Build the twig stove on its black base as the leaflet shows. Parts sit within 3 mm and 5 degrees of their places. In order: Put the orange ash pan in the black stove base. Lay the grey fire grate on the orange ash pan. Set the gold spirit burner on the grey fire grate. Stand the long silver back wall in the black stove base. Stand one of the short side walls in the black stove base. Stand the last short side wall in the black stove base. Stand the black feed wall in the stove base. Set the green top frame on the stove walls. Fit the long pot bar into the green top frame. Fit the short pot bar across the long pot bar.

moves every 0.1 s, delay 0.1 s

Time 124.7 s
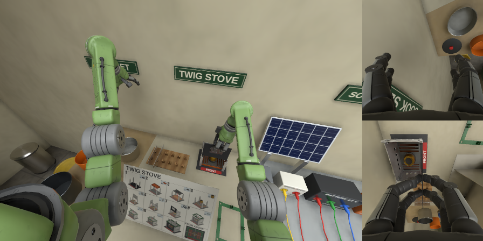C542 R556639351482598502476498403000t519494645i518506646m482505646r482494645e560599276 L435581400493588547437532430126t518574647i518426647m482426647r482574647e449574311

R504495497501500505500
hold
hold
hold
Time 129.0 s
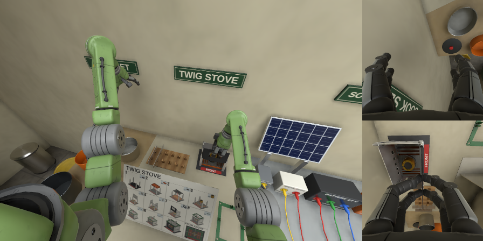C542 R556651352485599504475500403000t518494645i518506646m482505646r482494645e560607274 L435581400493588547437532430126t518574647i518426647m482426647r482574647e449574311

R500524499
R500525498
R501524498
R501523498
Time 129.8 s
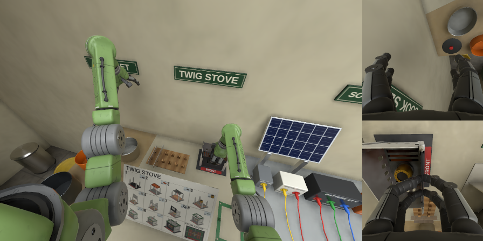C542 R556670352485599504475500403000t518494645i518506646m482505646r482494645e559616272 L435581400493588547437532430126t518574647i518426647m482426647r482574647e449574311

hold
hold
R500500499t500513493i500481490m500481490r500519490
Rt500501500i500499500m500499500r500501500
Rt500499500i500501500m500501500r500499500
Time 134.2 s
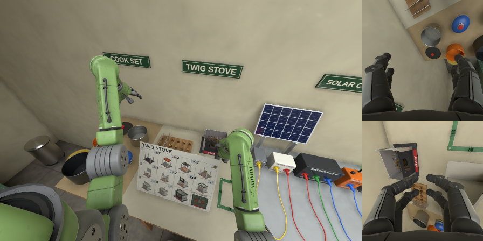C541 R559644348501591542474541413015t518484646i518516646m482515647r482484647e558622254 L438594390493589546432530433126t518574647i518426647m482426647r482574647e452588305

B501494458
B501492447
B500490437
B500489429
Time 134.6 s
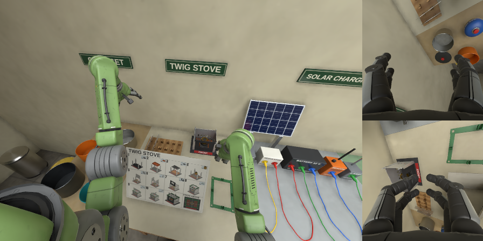C542 R559645345501591542474540412015t518484646i518516646m482515647r482484647e557622248 L437594387493589545432529433126t518574647i518426647m482426647r482574647e451587299

B501488424
B502488422
B502489422
B502489424
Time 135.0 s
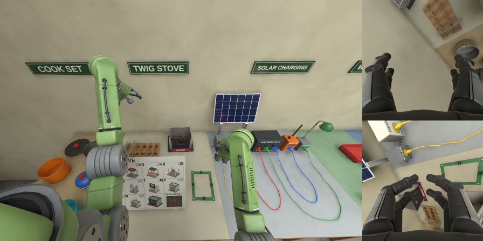C542 R558644346500591542474541413015t518484646i518516646m482515647r482484647e556622251 L437594389493589545432529432126t518574647i518426647m482426647r482574647e451587301

B502490431
B501491438
L500498497500500500500 B501492447
B501493459
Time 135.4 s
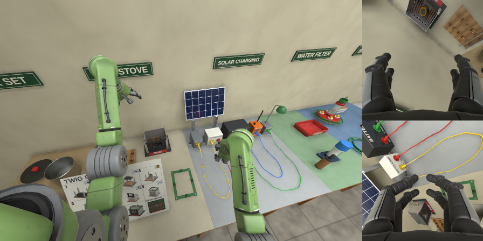C542 R558644346500591542474541413015t518484646i518516646m482515647r482484647e557622249 L437594388493589545432529432126t518574647i518426647m482426647r482574647e452587301

B501496473
B500498486
hold
hold
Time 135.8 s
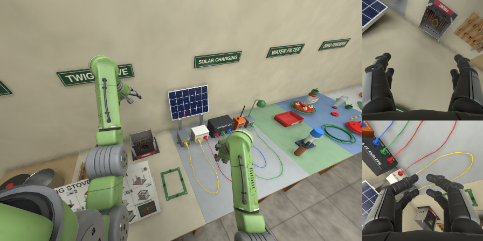C542 R558645346500591542473541413015t518484646i518516646m482515647r482484647e556622250 L437594388493589545432529432126t518574647i518426647m482426647r482574647e450587301

hold
hold
hold
hold
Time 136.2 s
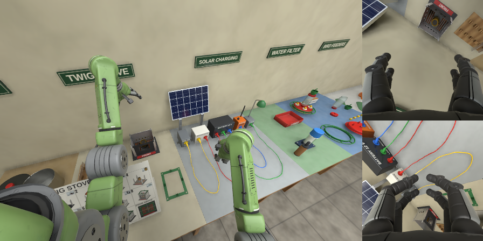C542 R558644346501591542474541413015t518484646i518516646m482515647r482484647e557622250 L437594388493589545432529432126t518574647i518426647m482426647r482574647e451587301

hold
hold
hold
L510507491499502501500
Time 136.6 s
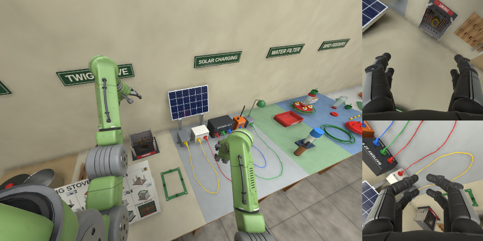C542 R558644346501591542474541413015t518484646i518516646m482515647r482484647e556622250 L437594388493589545432529432126t518574647i518426647m482426647r482574647e450587301

L521516484498505502500
L531524478496507502500
L536529474495508502500
L538532472495509502500
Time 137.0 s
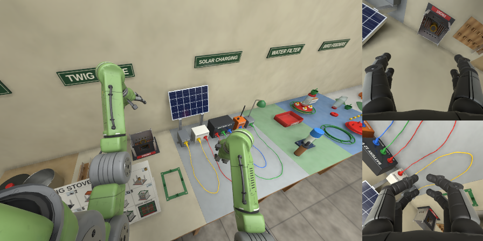C542 R558644346501591542474541413015t518484646i518516646m482515647r482484647e557622250 L446602382494590542427525437126t518574647i518426647m482426647r482574647e456594293

L538534472495510502500
L538535472494511501500
L536536473494511500500
L535537474494511500500
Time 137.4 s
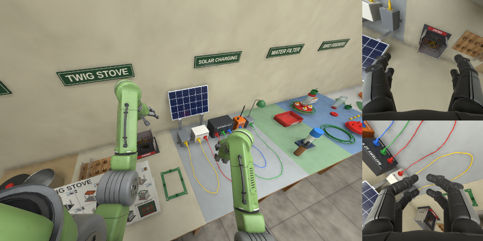C542 R558644346501591542474541413015t518484646i518516646m482515647r482484647e556622251 L460614372497593538419519445126t518574647i518426647m482426647r482574647e460601285

Re500499501 L534539475494512500500e508522481
L533541476494512499500
L531542476495511499500
L528543475497510500500
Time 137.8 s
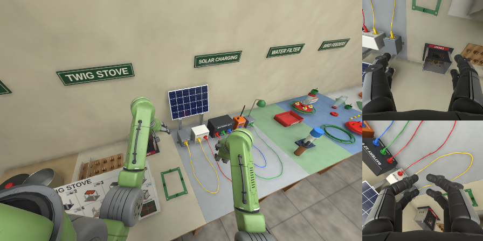C542 R558644346501591542474541413015t518484646i518516646m482515647r482484647e556621251 L476632360503596529410515459126t518574647i518426647m482426647r482574647e464611274

L525545473498509501500
L523546472500507503500
L521546470502505505500
L519546469505503507500
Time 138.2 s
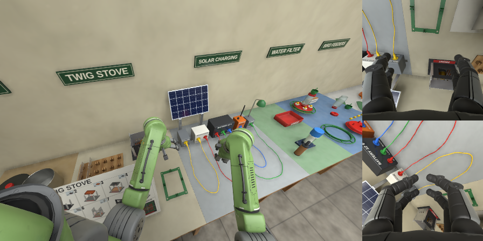C542 R558644346501591542474541413015t518484646i518516646m482515647r482484647e556621251 L485649351503596527406512469126t518574647i518426647m482426647r482574647e464619265

L517546469506501508500
L514548471506499508500
L511547475506499507500
L507540483505499505500
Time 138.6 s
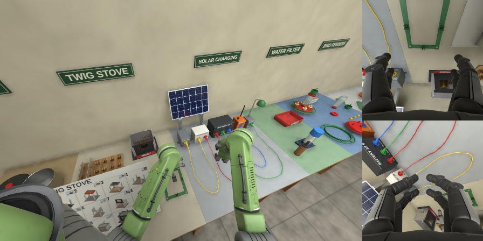C542 R558644346501591542474541413015t518484646i518516646m482515647r482484647e556621251 L492668339493594535404504472126t518574647i518426647m482426647r482574647e461628251

L504529491503499503500
L501516496
L500506498
hold
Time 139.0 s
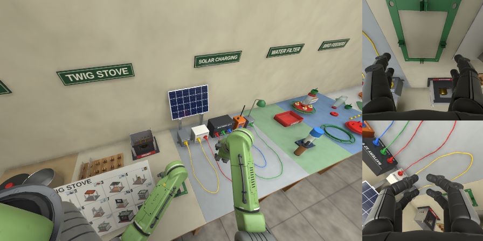C542 R558644346501591542474541413015t518484646i518516646m482515647r482484647e556621251 L494681334488591539405500470126t518574647i518426647m482426647r482574647e458632246

hold
hold
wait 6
L499500500
hold
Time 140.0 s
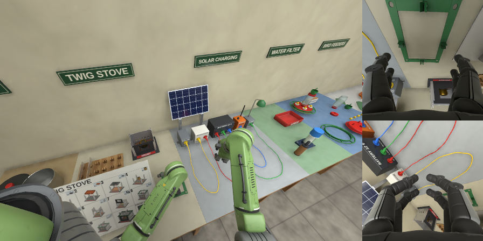C542 R558644346500591542474541413015t518484646i518516646m482515647r482484647e556621251 L494682334488591539404500470126t518574647i518426647m482426647r482574647e458632246

hold
hold
L500506500
L500514501
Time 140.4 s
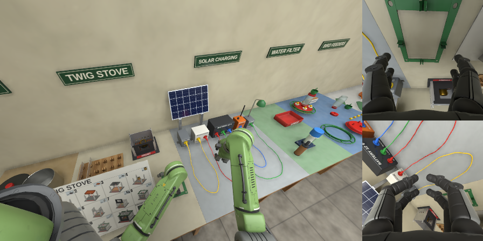C542 R558644346501591542474541413015t518484646i518516646m482515647r482484647e556621251 L493682334488591539404500470126t518574647i518426647m482426647r482574647e458632246

L500519501
L500519500
L500517500500501500500
L500515499
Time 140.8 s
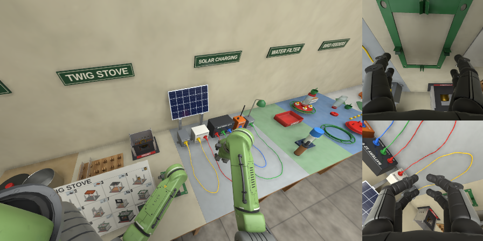C542 R558644346501591542474541413015t518484646i518516646m482515647r482484647e556621251 L494691335488591539404500471126t518574647i518426647m482426647r482574647e458634247

L500508499
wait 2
L500500499
Lt500498499i500501499
Lt500495501i500507502
Lt500492502i500511503
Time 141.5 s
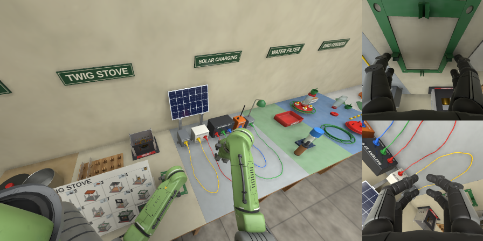C542 R558644346501591542474541413015t518484646i518516646m482515647r482484647e556621251 L494693335488591539404500471126t518573646i518427646m482426647r482574647e458634247

Lt500489503i500512503
Li500511502
Lt500492502i500513503
Lt500491502i500517503
Lt500490502
Lt500489502
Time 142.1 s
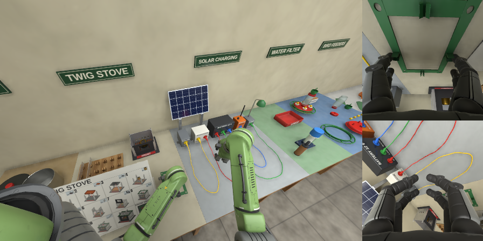C542 R558644346501591542474541413015t518484646i518516646m482515647r482484647e556621251 L494693335488591539404500471117t518567648i518434648m482426647r482574647e458634247

Lt500488502
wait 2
L500490499
L499480500
L498471506500503501500
L496466513500507502500
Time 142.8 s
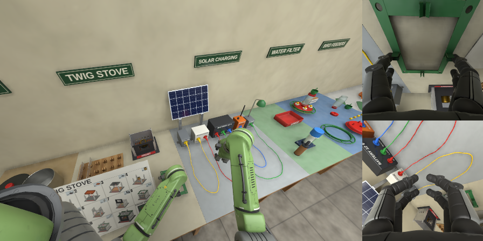C542 R558644346500591542474541413015t518484646i518516646m482515647r482484647e556621251 L494689335488591539404500471117t518566648i518434648m482426647r482574647e458633246

L494461522500512503500
L491458531500516504500
L488457536500518504500
L487459537500519504500
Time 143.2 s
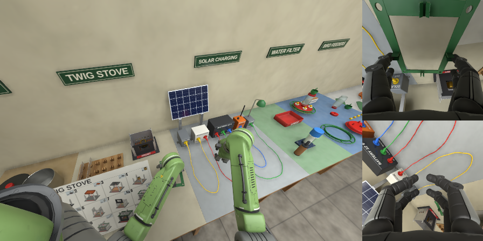C542 R558644346500591542474541413015t518484646i518516646m482515647r482484647e556621251 L491674344491591540401496487117t518566648i518434648m482426647r482574647e461631252

L485460537501519504500
L484460538501519504500
L482461538501519502500
L480463538501519501500
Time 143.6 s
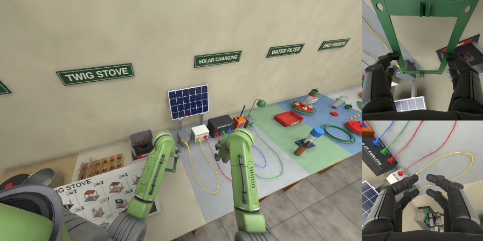C542 R558644346500591542474541413015t518484646i518516646m482515647r482484647e556621251 L486658360498591542402491515117t518566648i518434648m482426647r482574647e464627264

L477466537501519500500
L475469535500519499500
L472474533500520499500
L470480530500520498500
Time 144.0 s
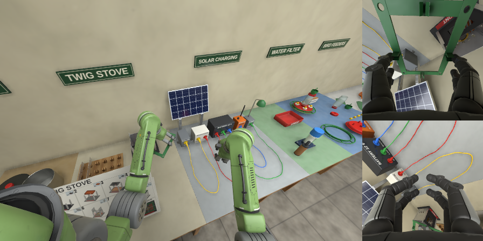C542 R558644346500591542474541413015t518484646i518516646m482515647r482484647e556621250 L477644376510590542409491541117t518566648i518434648m482426647r482574647e463620280

L469487526499519498500
L469493523499519499500
L468500519499519499500
L468506516498519499500
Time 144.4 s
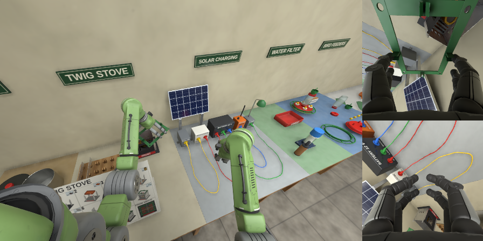C542 R558644346501591542474541413015t518484646i518516646m482515647r482484647e556621250 L463639389525591534427494568117t518566648i518434648m482426647r482574647e453610298

L469511513498519499500
L469515511498519500500
L469521509498518500500
L471525507499517500500
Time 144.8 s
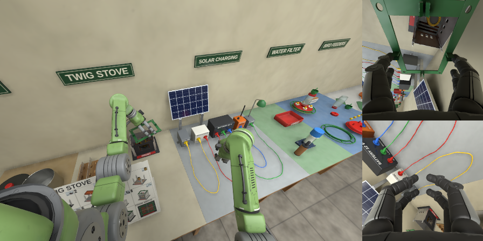C542 R558644346501591542474541413015t518484646i518516646m482515647r482484647e557621250 L452643395533591524446498584117t518566648i518434648m482426647r482574647e447605306

L479525504499513500500
L487522501500508500500
L494513499500503500500
hold
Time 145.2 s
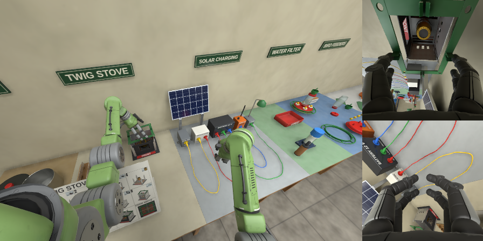C542 R558644346501591542474541413015t518484646i518516646m482515647r482484647e557621250 L442655397539591514464500593117t518566648i518434648m482426647r482574647e440601313

L502498498501500501500
hold
hold
hold
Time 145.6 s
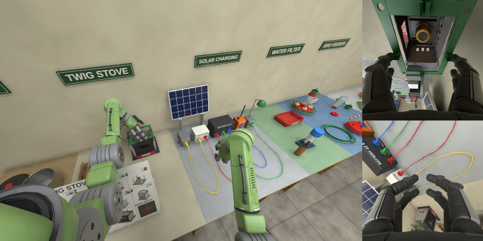C542 R558644346501591542474541413015t518484646i518516646m482515647r482484647e557621250 L442655397538591515465500594117t518566648i518434648m482426647r482574647e440602313

hold
hold
hold
hold
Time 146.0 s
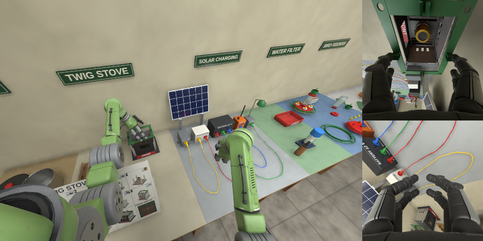C542 R558644346501591542474541413015t518484646i518516646m482515647r482484647e557621250 L442655397538591515465500593117t518566648i518434648m482426647r482574647e440602313

hold
hold
L502497498
hold
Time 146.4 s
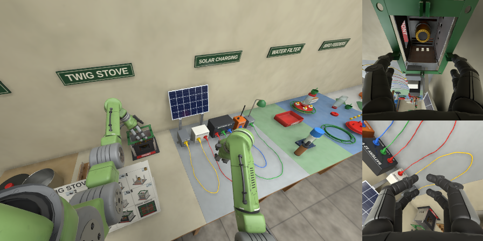C542 R558644346501591542474541413015t518484646i518516646m482515647r482484647e557621250 L442655397538591515464500593117t518566648i518434648m482426647r482574647e440602313

hold
hold
L501501498499501500500
L501504498
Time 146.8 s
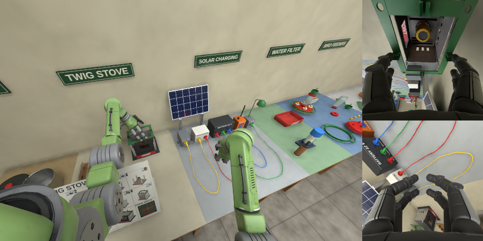C542 R558644346501591542474541413015t518484646i518516646m482515647r482484647e557621250 L442655397538591515465500594117t518566648i518434648m482426647r482574647e440602313

L501506499
L501507499
L501507498
L501506498
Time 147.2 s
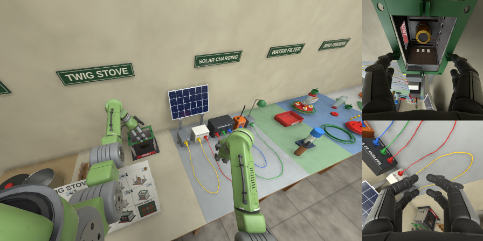C542 R558644346501591542474541413015t518484646i518516646m482515647r482484647e557621250 L442659397539591514465501594117t518566648i518434648m482426647r482574647e440602314

L501507498
L500507498
L500508497
L500507497
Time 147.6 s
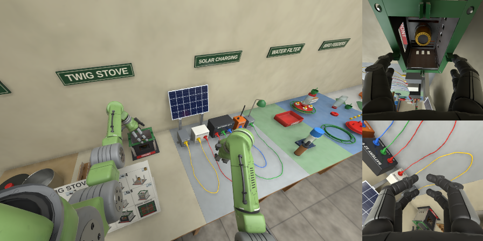C542 R558644346501591542474541413015t518484646i518516646m482515647r482484647e556621250 L443661397538591514465500594117t518567648i518434648m482426647r482574647e440603314

L500504497
hold
hold
hold
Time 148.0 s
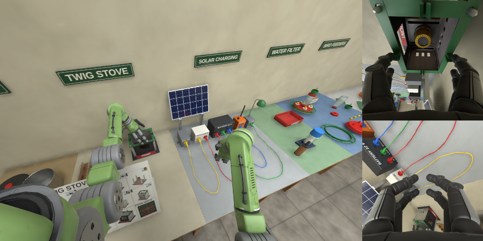C542 R558644346501591542474541413015t518484646i518516646m482515647r482484647e556621250 L443664397538591514465500594117t518567648i518434648m482426647r482574647e440604314

L500500498499500501500
L500501498499500502500
L500501498499500502500
L500501498499500502500
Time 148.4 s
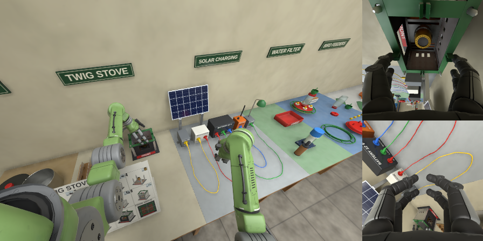C542 R558644346501591542474541413015t518484646i518516646m482515647r482484647e556621250 L443664397537592513465500594117t518567648i518434648m482426647r482574647e440604314

hold
hold
hold
L500501497t500494501i500508502
L500500497t500501500i500501500
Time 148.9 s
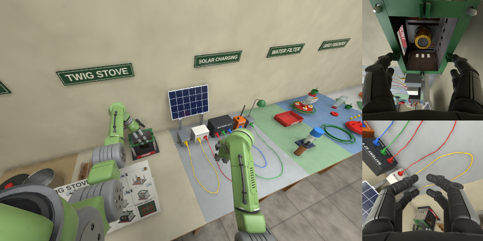C542 R558644346501591542474541413015t518484646i518516646m482515647r482484647e556621250 L443664397536593513465500594117t518567648i518434648m482426647r482574647e441603315

L500493497i500499500
L500485498t500501500i500498500
L500480499t500501501
L501482498t500503500i500497500
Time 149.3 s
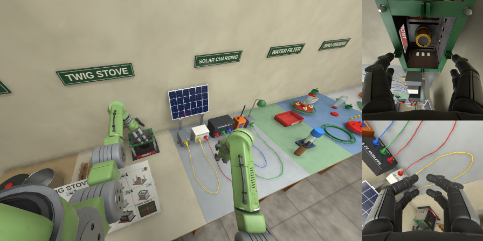C542 R558644346501591542474541413015t518484646i518516646m482515647r482484647e557621250 L443660397536593513465501594121t518569648i518432648m482426647r482574647e441602314

L501489498t500504500i500496500
L501495498t500503499i500496499
Li500497499
hold
Lt500501500
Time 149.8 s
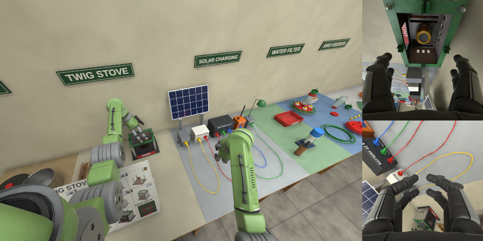C542 R558644346501591542474541413015t518484646i518516646m482515647r482484647e557621250 L443657397536593513465501594126t518573647i518428647m482426647r482574647e441601314

hold
L500493494499498501500t500494500i500505500m500506500r500494500
L497484486498495503500t500488500i500511500m500511500r500489500e503505490
L494475476497491505500i500511500m500512500r500488500e504509485
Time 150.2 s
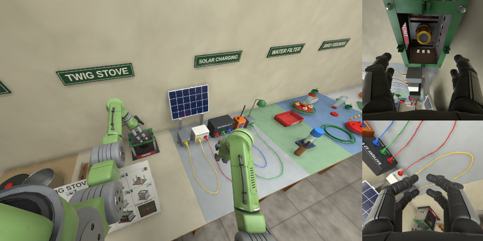C542 R558644346501591542474541413015t518484646i518516646m482515647r482484647e557621250 L442656396535593512464501593126t518573647i518428647m482427647r482573647e441601314

L490467468496487506500t500491499i500510499m500511499r500489499
L487463464495484507500t500494500i500510500m500511500r500489500
L485463463496483507500t500495500i500511500m500511500r500489500
L483465463497483507500t500495500i500512500m500512500r500488500
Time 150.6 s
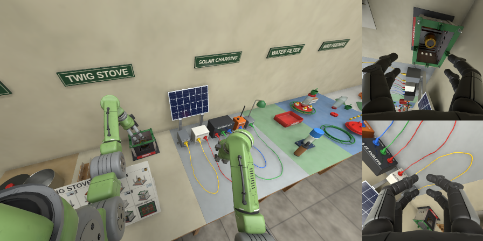C542 R558645346501591542474541412015t518484646i518516646m482515647r482484647e557621250 L438645385525596513448501586101t518559647i518442647m482442647r482558647e443605305

L481467464497483507500t500494500i500511500m500512500r500488500
L478471465498482506500t500492500i500511500m500512500r500488500
L475474466500482506500t500492500i500512500m500512500r500488500
L471479468501483506500t500491500i500512500m500512500r500488500
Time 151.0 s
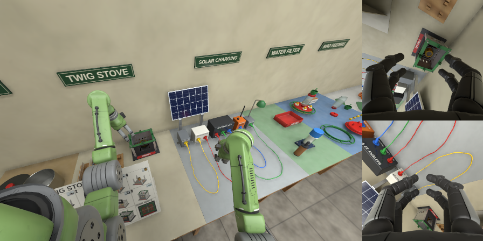C542 R558645346501591542474541413015t518484646i518516646m482515647r482484647e557621250 L429632371512598516428497570081t518552647i518455647m482456647r482544647e444602294

L466484470503483506500t500491500i500512500m500512500r500488500
L462493473504482504500t500491500i500512500m500512500r500488500
Re500501501 L458501476505482503500t500490500i500512500m500512500r500488500e494504480
L455510480504482502500t500488500i500513500m500512500r500488500
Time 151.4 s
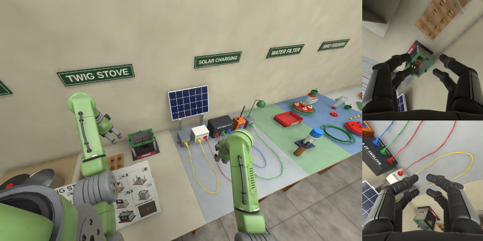C542 R558645346501591542474541413015t518484646i518516646m482515647r482484647e556621250 L415626360500597522414488549056t518541647i518469647m482470647r482530647e442602284

L453518483503483501500t500488500i500512500m500511500r500489500
L455526487502483499500t500487500i500506500m500505500r500495500
L457530491501483498500t500487500i500505500m500504500r500496500
L460534492498483497500t500496499i500506499m500505499r500495499
